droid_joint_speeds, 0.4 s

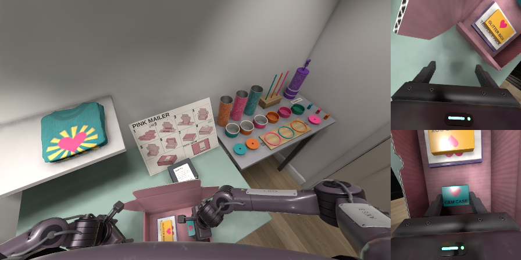R joints 39 27 -100 94 -41 -33 35, 242 10 33, -6 28 -96, 98 20 0, 58. L joints -52 65 -4 126 -33 -38 49, 208 280 114, 14 -11 -98, -62 -79 0, 90. Torso joints 930. Base. Camera 129 3 835, 62 1 -78, 2 -100 0

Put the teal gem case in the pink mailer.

[-0.03, -0.03, -0.02, -0.10, 0.07, 0.02, -0.07, 0.34, 0.00, 0.00, 0.00, 0.00, 0.00, 0.00, 0.00, 0.18, 0.000, 0.000, 0.000, 0.000]
